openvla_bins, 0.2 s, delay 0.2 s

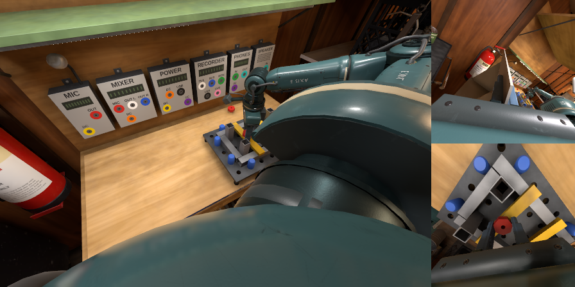R 119 -38 633, 0 67 74, 8 -74 67, 35. L -554 323 -102, -6 -74 67, 88 -36 -32, 3. Base. Head -49 48. Camera 548, 0 -67 -74

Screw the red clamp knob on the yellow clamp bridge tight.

128 128 128 128 182 188 0 128 128 128 128 128 128 1 128 128 128 128 128
